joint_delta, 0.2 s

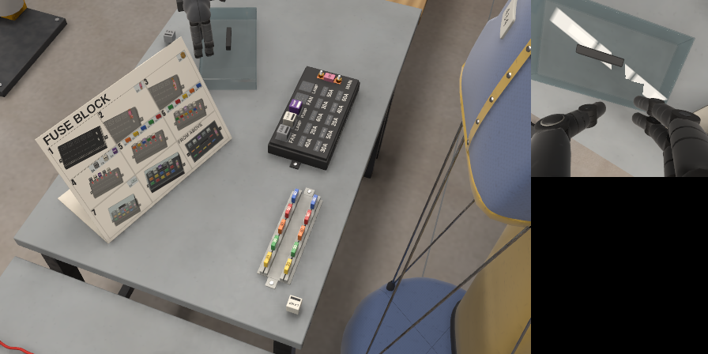R joints 86 54 -115 84 -61 1 11, 768 -522 89, -1 1 -100, -34 94 1, 44, tips 0 -34 176, 15 32 178, -15 33 178. Torso joints 942. Base. Camera 462 737 1251, 6 -58 -81, -99 -10 0

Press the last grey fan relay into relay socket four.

R481467521393494530543501t500501500i500500500m500499500 B500500500
